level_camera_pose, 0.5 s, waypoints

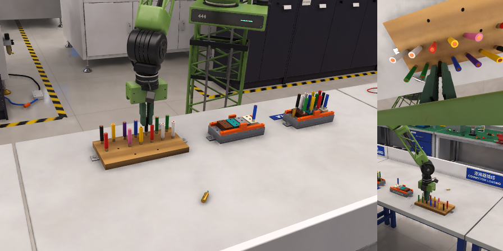R -95 532 1007, 0 100 0, -89 0 -45, 9. Base. Camera 583, 3 46 89, 100 -6 0
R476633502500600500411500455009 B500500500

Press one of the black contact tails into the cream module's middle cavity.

R482614503500600499411499455000
